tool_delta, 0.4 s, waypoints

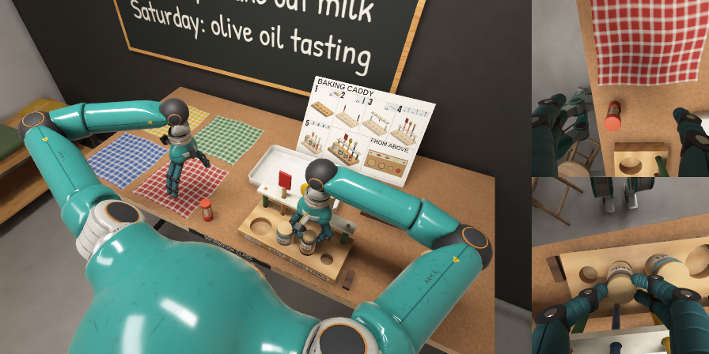R 118 717 484, -1 100 1, -82 -2 57, 29, tips 0 -24 145, 12 21 146, -12 24 147. L -233 682 670, -1 100 0, 57 1 82, 126, tips 0 75 145, 12 -74 147, -12 -74 147. Base. Camera 828, 0 71 70, 100 0 0

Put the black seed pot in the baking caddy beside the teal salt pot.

R500500513499499500485t500515495i500490497m500487496 L500500500 B500500500
